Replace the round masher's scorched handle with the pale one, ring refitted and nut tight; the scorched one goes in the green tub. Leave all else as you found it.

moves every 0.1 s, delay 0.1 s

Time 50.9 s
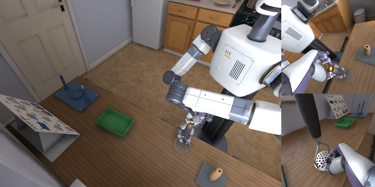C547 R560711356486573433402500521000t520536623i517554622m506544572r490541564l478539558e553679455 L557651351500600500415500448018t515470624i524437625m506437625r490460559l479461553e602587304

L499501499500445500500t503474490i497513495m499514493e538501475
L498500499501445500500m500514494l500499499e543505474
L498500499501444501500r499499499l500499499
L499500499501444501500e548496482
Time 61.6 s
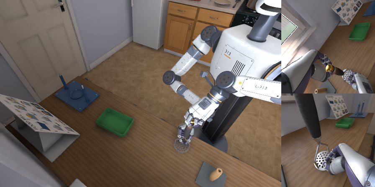C547 R560711356486573433402500521000t519536623i517555623m506544572r490541564l478539558e553679455 L556650352499600501577500564017t515469624i524437625m506436625r490458556l478459551e616566306

L499501498500446499500e459491535
L499501498500447499500
L499501498500447498500e471496530
L500501498500454498500
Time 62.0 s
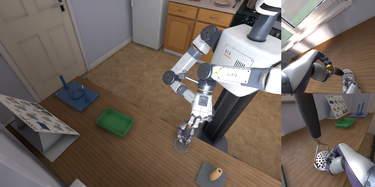C547 R560711356486573433402500521000t519536623i517555623m506544572r490541564l478539558e553679455 L556650352499600500508500600017t515469624i524437625m506436625r490458556l478459551e601564320

L500500498500475499500
hold
L500501498500499500500
Lt502472489i498515495r500499500
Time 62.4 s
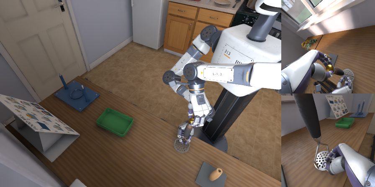C547 R560711356486573433402500521000t519535623i517555623m506544572r490541564l478539558e553679455 L556650351500600500476500597017t515469624i524437625m506436625r490458556l478459551e598564322

hold
L499500498
L500498498
L500497498
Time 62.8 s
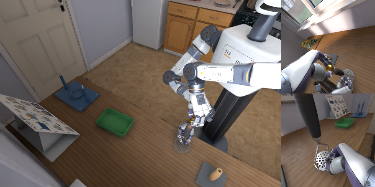C547 R560711356486573433402500521000t519535623i517555623m506544572r490541564l478539558e553679455 L556650352500600500476500597017t514469624i524438625m506436625r490457556l478459551e598564322

L499496499
L499496499
hold
hold
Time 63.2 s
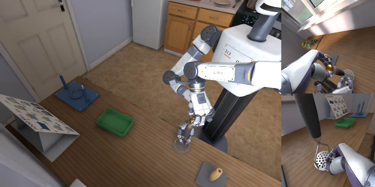C547 R560711356486573433402500521000t519535623i517555623m506544572r490541564l478539558e553679455 L556648351500600500476500597017t514469624i524438625m506436625r490457556l478459551e599563322

hold
L498492497500501500500
L496485492500502500500e510491499
L491488480500506500500
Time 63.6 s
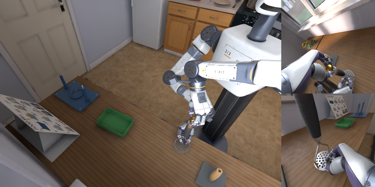C547 R560711356486573433402500521000t519535623i517555623m506544572r490541564l478539558e553679455 L556645350500600500477500597017t514469624i524438625m506436625r490457556l478459551e601562322

L485496468500511499500
L480500459500515500500
L479503455500516500500
L479507455500517500500
